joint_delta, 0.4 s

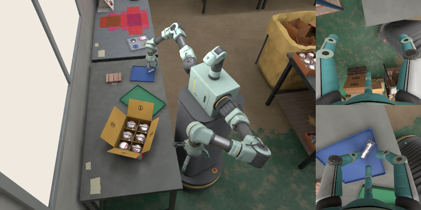R joints 63 110 -109 85 -88 56 35, 110 -713 887, 0 -1 -100, -12 99 0, 42, tips 0 -29 147, 25 15 147, -24 14 146. L joints 137 62 -111 111 -108 127 -87, 383 342 1241, 0 0 -100, 0 -100 0, 142, tips 0 82 147, 71 -41 147, -71 -41 147. Torso joints 445. Base. Camera 773 745 2345, -28 -56 -78, -89 45 -1

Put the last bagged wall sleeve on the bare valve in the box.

R514476452478528461501502t500499500i501500500m499501500 B500500500
